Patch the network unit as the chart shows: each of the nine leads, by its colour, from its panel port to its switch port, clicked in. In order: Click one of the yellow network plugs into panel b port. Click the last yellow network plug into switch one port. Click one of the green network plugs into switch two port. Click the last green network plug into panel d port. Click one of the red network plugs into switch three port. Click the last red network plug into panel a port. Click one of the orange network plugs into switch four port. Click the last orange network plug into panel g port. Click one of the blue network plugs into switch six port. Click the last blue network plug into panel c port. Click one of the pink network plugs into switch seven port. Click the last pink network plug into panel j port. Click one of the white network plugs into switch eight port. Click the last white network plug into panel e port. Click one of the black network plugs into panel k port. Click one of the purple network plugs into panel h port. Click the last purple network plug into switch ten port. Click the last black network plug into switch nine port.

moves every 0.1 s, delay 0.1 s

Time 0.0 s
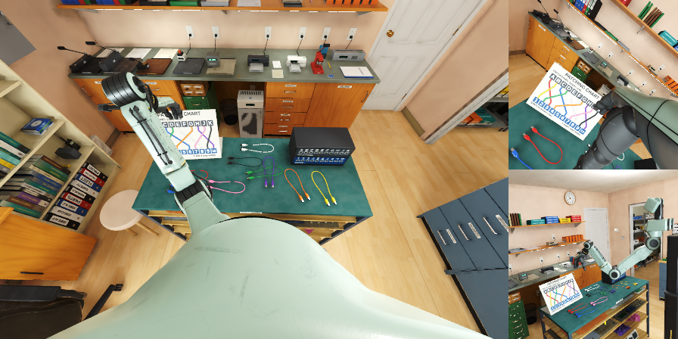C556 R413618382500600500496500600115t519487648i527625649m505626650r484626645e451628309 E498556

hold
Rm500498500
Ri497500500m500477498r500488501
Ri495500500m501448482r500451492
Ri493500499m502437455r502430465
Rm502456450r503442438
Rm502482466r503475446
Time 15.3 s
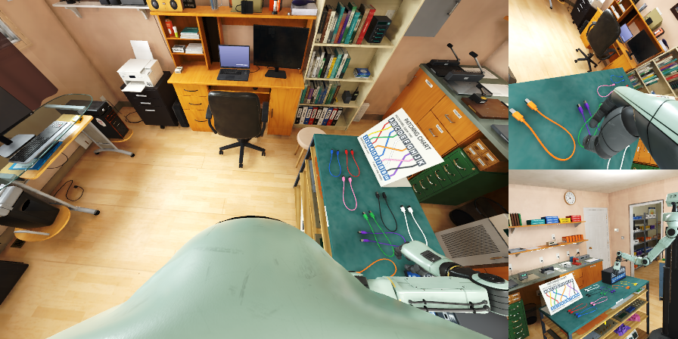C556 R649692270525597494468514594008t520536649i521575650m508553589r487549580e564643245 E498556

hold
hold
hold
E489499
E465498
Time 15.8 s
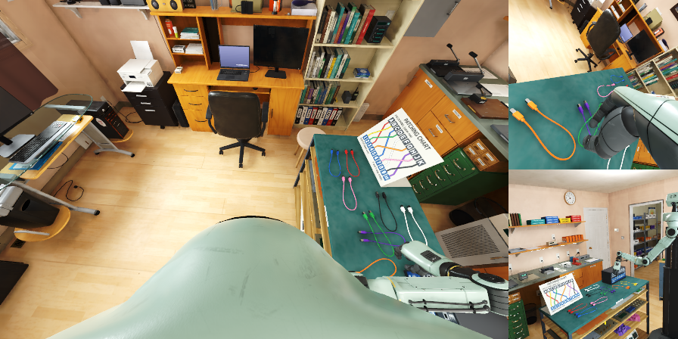C556 R649692270525597494468514594008t520536649i521575650m508553589r487549580e564643246 E498556

E433497
E402495
E376493
E359492
E352492
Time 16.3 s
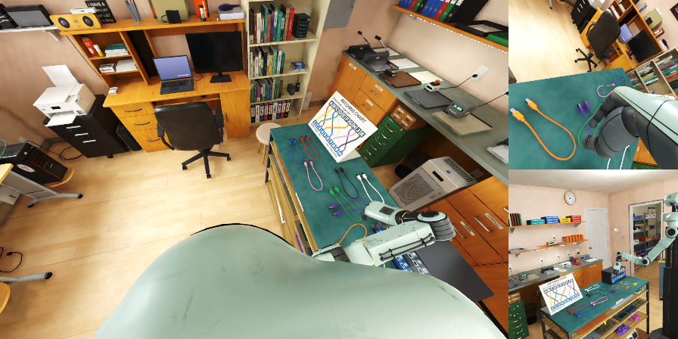C555 R624692323525597504436514575008t520536649i521575650m508553589r487549580e555643269 E476555

E357493
E372494
E397495
E430496
hold
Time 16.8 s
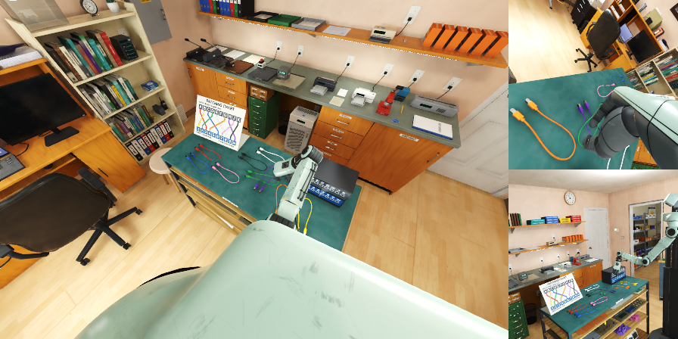C552 R531693383516597520402514512008t520536649i521575650m508553589r487549580e516644296 E434552

hold
hold
hold
hold
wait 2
R500505496497500501500
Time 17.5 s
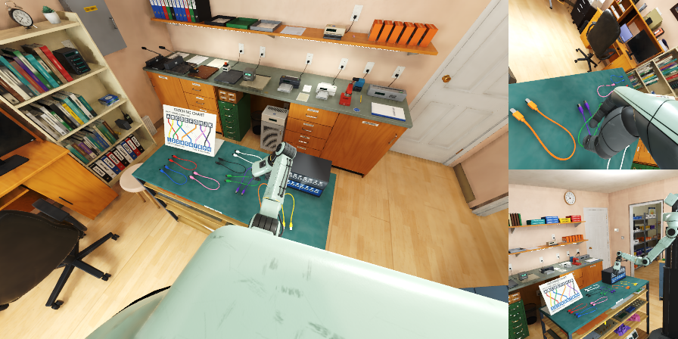C552 R511693386513597522401514499008t520536649i521575650m508553589r487549580e507644298 E426552

R500512491494500502500
R500519487492500503500
R499523484489501504500
R499527480486501505500
R499529477485501505500
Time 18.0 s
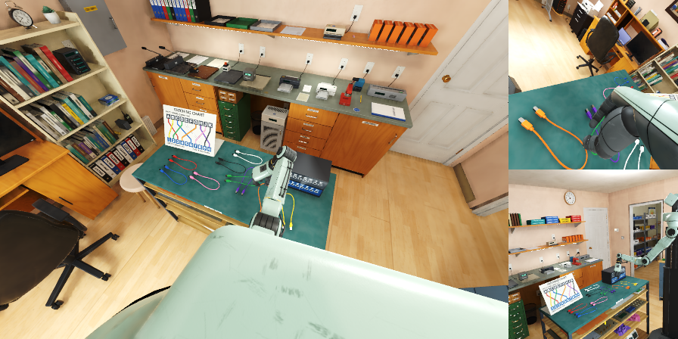C552 R510701380509599509400509498008t520536649i521575650m508553589r487549580e508643299 E426552

R499528477487501504500
R499523480489501503500
R499517484491501503500
R499512489494501502500
R500506494497500501500
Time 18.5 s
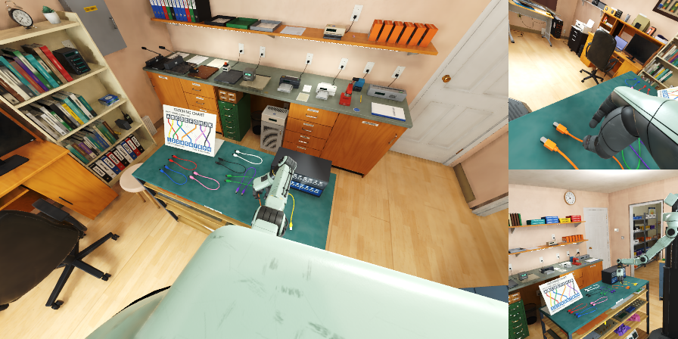C552 R509715367501599485400501499008t520536649i521575650m508553589r487549580e511638303 E426552

hold
hold
hold
R500504495500501500500t500498500i500503500
R500509490
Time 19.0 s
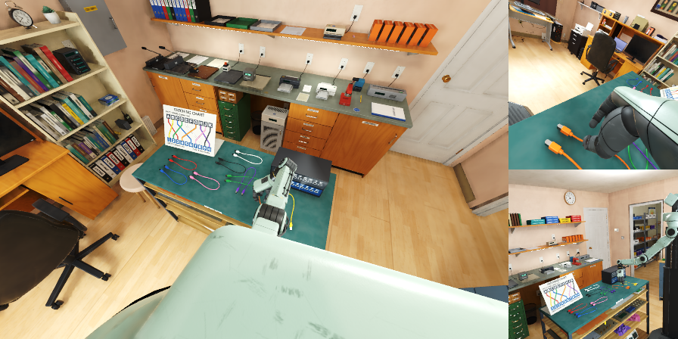C552 R509717366500598483400500499008t520536649i521575650m508553589r487549580e512637304 E426552

R500513484500502500500
R501515482
R501518482500501500500
R501518485500501500500
R500516489
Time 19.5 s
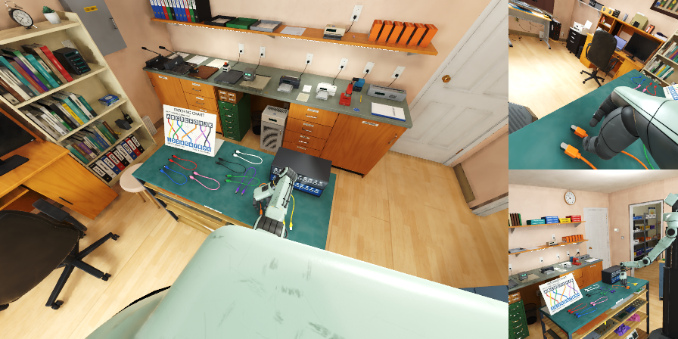C552 R510725357500598483400500502011t519535649i521578650m508553589r487549580e511644296 E426552

R500512494
R500507497
hold
hold
hold
R499501499
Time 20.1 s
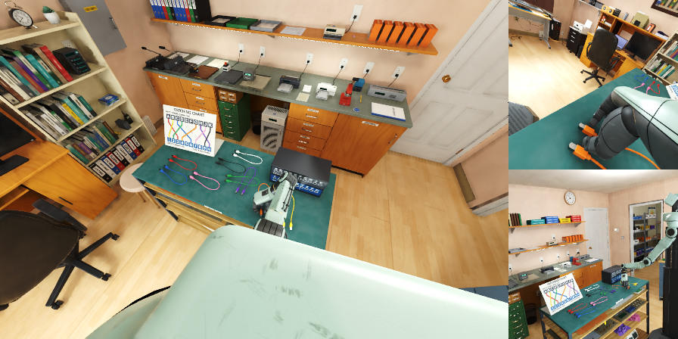C552 R510730354500598483400500502011t519535649i521578650m508553589r487549580e511646294 E426552

R499502500
R500502500
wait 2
Rt499502500
Rt499505500i500497500
hold
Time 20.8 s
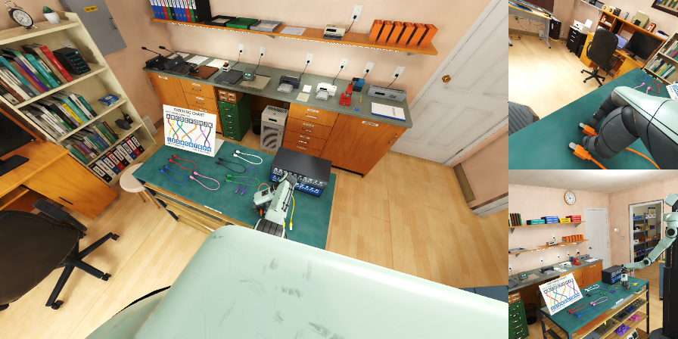C552 R510730355500598483400500502011t520535649i521578650m508553589r487549580e511646294 E426552

Rt499505500i500497500
Rt500505500i500496501
Rt500505500
Rt500506500i501495500
Rt500506500i501493500
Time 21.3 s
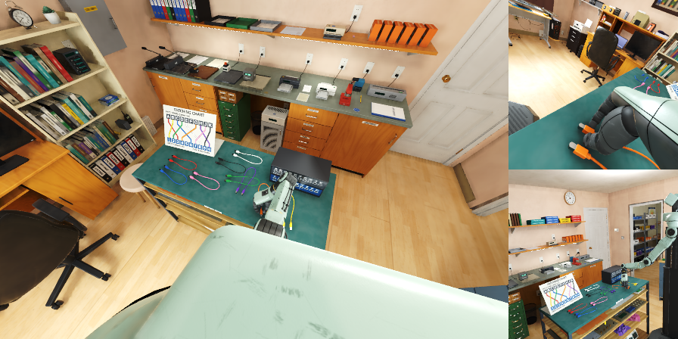C552 R510730355500598483400500502002t520541649i521573651m508553589r487549580e511646294 E426552

Rt499506500
Rt500506498i501494498
Rt500510496i501490496m500500497r500500497
Rt501514494i502486494m500500496r500500496
Rt501514495i502488495m500500496
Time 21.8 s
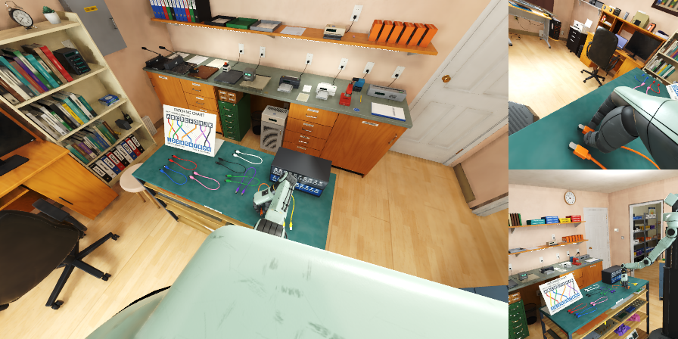C552 R510730355500598483400500502000t520543649i521569651m508553588r487549578e511646294 E426552

Rt501515496i502487496m500500496r500500497
Rt501515496i502487496m500500496r500500497
Rm500500496r500500497
Rm500500496r500501497
R499500500
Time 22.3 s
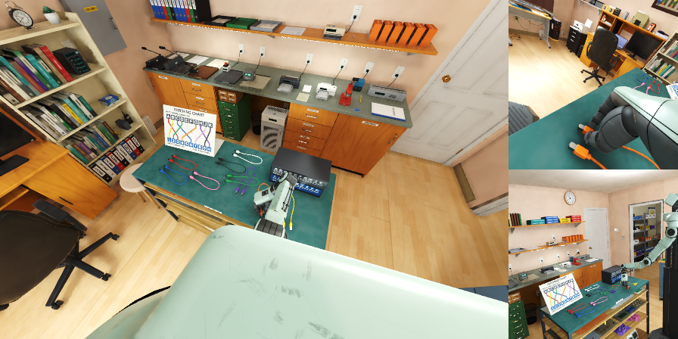C552 R510730355500598483400500502000t520544649i521569651m508553581r487549573e511646294 E426552

R499493499m500500497r500501497
R499484499500501500500t502512496i502488496m500500497r500501497
R498474500500503500500t501508498i501492498m500501497r500501497
R497469500500506500500t502510497i502490497r500501498
R496470500500511500500t502511496i502489496r500501499
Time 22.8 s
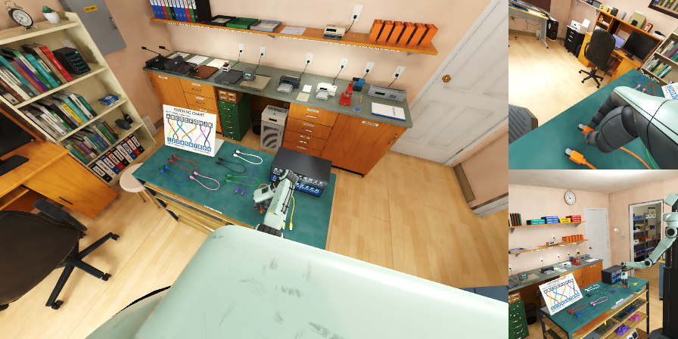C552 R509721354499599483400500505000t519544649i521570651m508554576r486551568e509649290 E426552

R494473500499515500500t502513496i502487496
R493476500499517501500t502514496
R493477500500517501500i502486495
R493477500500517500500
R492476500500517500500
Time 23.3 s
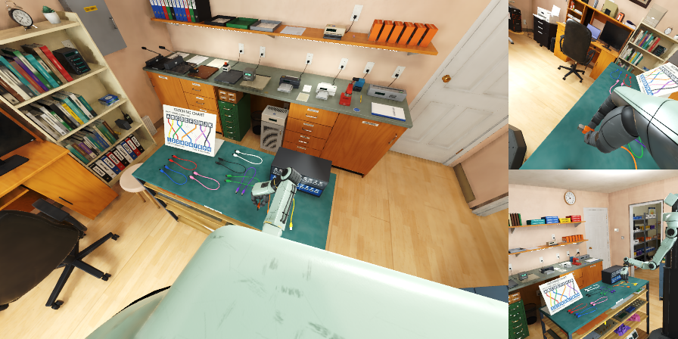C552 R505707355495599484406500534000t520544649i521569651m508554576r486551568e506655280 E426552

R492477500500516501500
R493477500500516501500
R493477500500517501500
R492477500500517500500
R491479500499516500500
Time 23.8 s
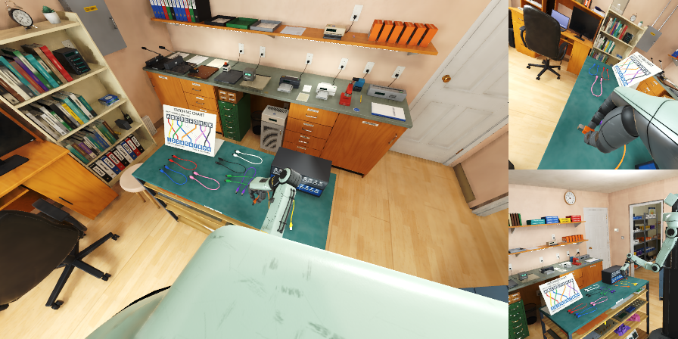C552 R501694355489599487422500562000t520544649i521569650m508554576r486551568e502659271 E426552

R490480501500516500500
R487482502500517500500
R484485502500517501500
R482487502500516500500
R480489503500516500500
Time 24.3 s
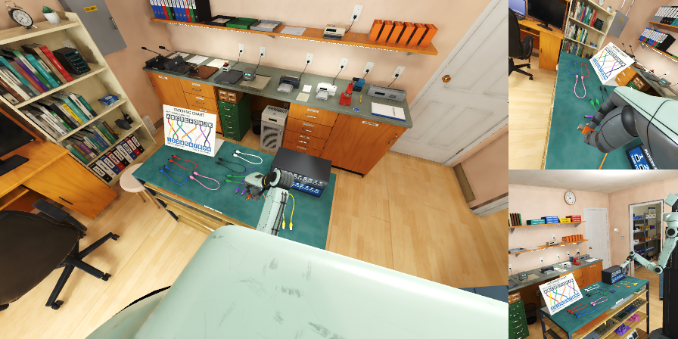C552 R494684356486598490445500584000t520544649i521569650m508554576r486551568e498662265 E426552

R479489504500516500500
R479489503500516500500
R479489503501516500500
R479490503501516500500
R477492505500517500500
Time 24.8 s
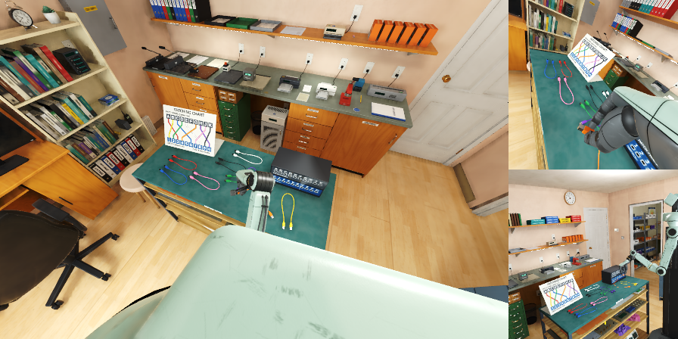C552 R482678358484599495474500597000t520544649i521569650m508554576r486551568e492664259 E426552

R473495507500516500500
R466503509500515500500
R460511512501514500500
R458517513501511500500
R458519513500509500500
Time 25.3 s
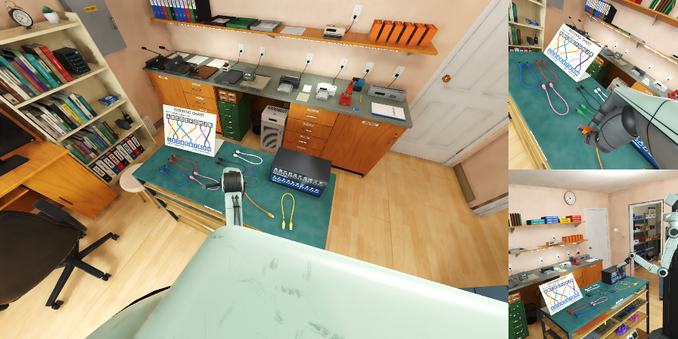C552 R464679363483599500503500600000t520544649i521569650m508554576r486551568e486665258 E426552

R459520514500509500500
R459521515501509500500
R459522515501509500500
R460523514501508501500
R462526513501506501500
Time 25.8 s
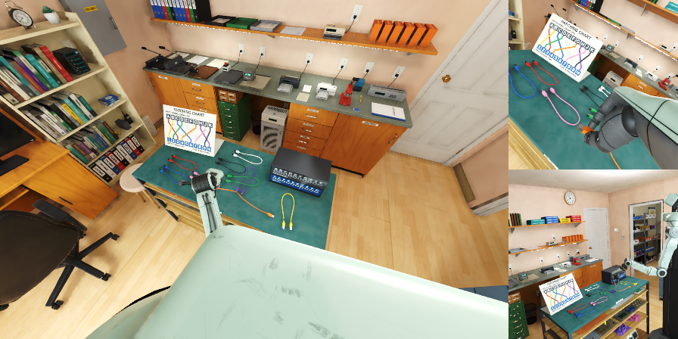C552 R441691371484599503520500598000t520544649i521569650m508554576r486551568e478663262 E426552

R464529513500505500500
R466531513500505500500
R467532513501504500500
R467534513501504500500
R468533512500504501500t503515495
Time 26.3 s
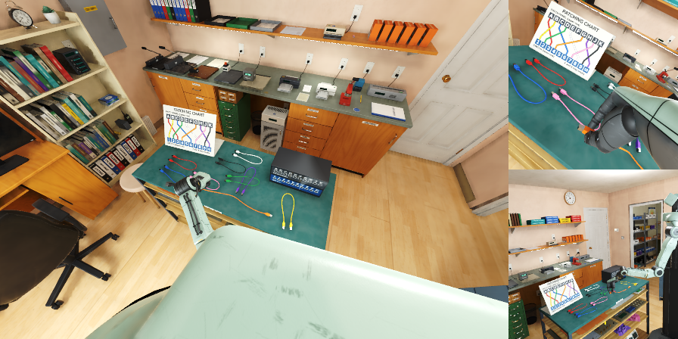C552 R422707379484599505530500596000t520544649i521569650m508554576r486551568e469659270 E426552

R470531512500503501500
R472529511
R475526510500501500500
R478523510
R483520508
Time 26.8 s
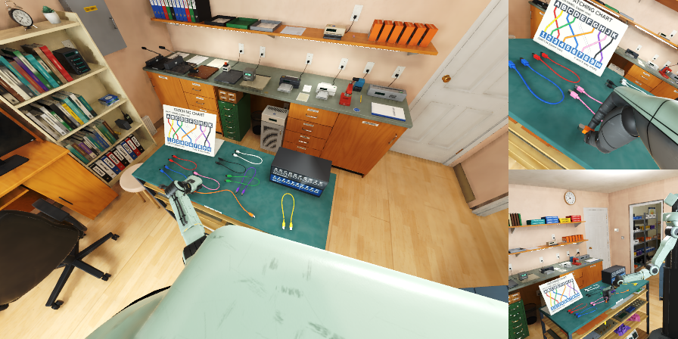C552 R405723385484599505534500594000t520544649i521570651m508554576r486551568e457651281 E426552

R490518504
R497513501
R500505500
Rt503512496i502488496
Rt502511497i501489497
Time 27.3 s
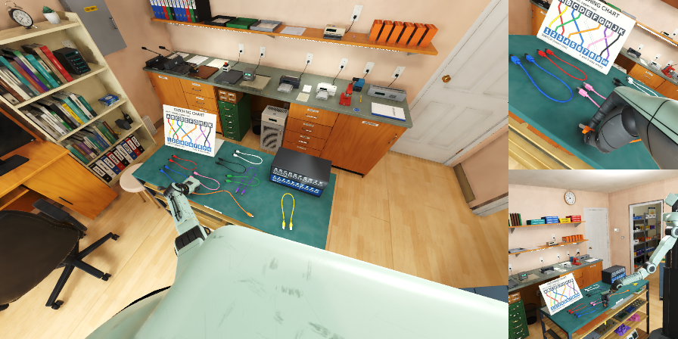C552 R401730387484599505534500594000t520544649i521570651m508554576r486551568e451646287 E426552

Rt502507498i501493498
Rt501504499i501496499
Rt500501500i500500499
Rt500500499i500501500
Rt500499500
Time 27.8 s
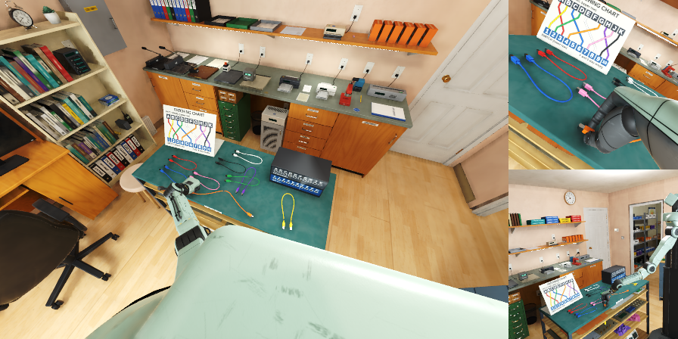C552 R401730387484599506534500594000t520543649i521571651m508554576r486551568e451646287 E426552

hold
Rt500499500i500501500
Rt500495500i499505500m500500501r500500501
Rt500492499i499507499m500501504r500498505
Ri499507499m500498508r500499506
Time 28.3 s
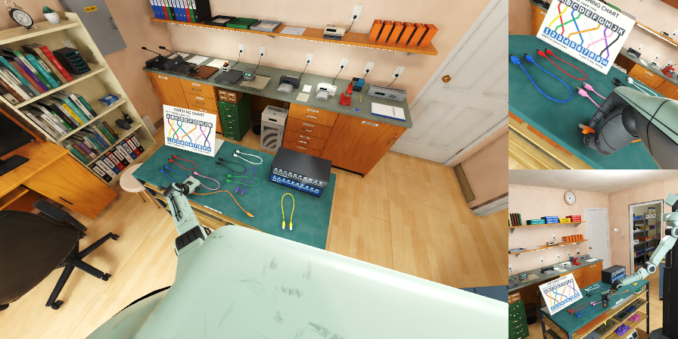C552 R401730387484599505534500594004t520540649i521573650m508554577r486551568e451646287 E426552

Rt499494500i499505499m500499505r500499506
Rt499498500i499502500m500499509r500498508
Rt499502500i500499500r500498506
R500497500t500507499i501493499m500500502r500500501
R500491500t501512498i502488498m500500496r500500496
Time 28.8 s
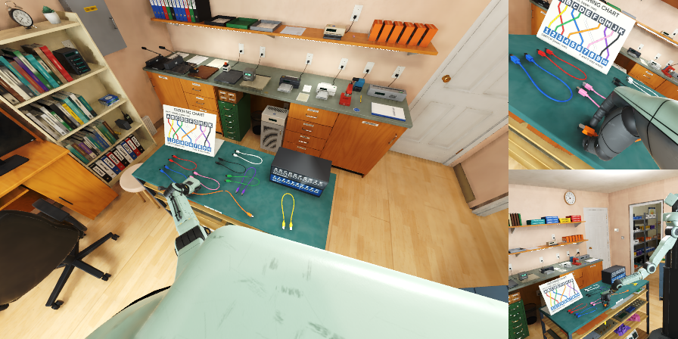C552 R402730387484599505534501594010t520536648i521578650m508552589r487548579e451646287 E426552

R500484501t501510498i502490498
R500480500t501508498i501493498m500500496r500500497
R499480500t499493502i499507502m500500505r500500504
R499483500t499489503i498509503m500500503
R500489500
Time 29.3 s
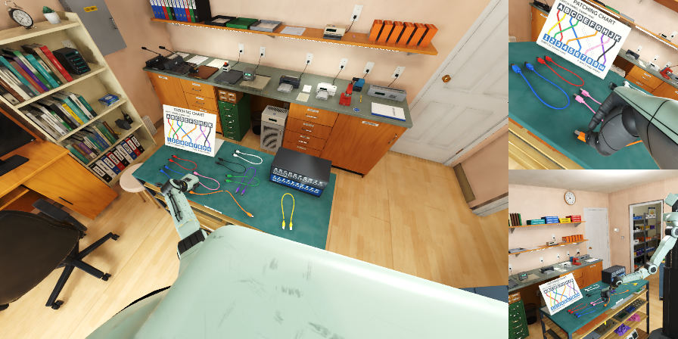C552 R401721387484599506534500594000t520543647i522571649m508552586r487548577e453648285 E426552

Rm500500502
hold
hold
hold
R497498496500497500500
R493497491500494500500
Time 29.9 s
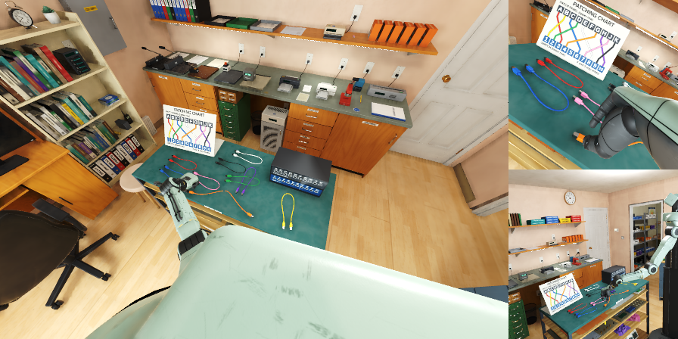C552 R402719387484599505534500594008t520536649i521576650m508552589r487548579e453648284 E426552

R490495486500491500500
R487494482500488499500
R485492478500485499500
R483491474500483500500
R483491473499482500500
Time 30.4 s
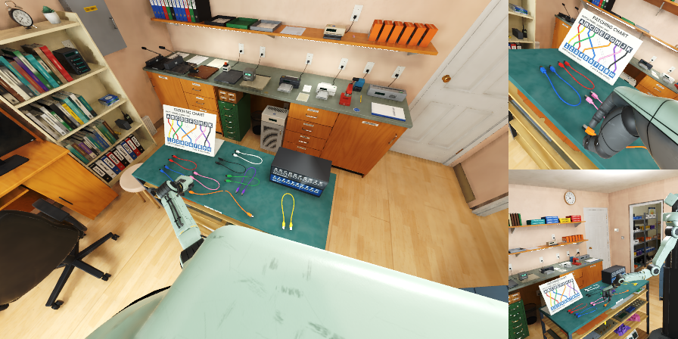C552 R395716378484599502514500599008t520536649i521576650m508552589r487548579e456653277 E426552

R482491472499482500500
R482490472499482500500
R483490472499481500500
R483490472500481500500
R483490472500482500500
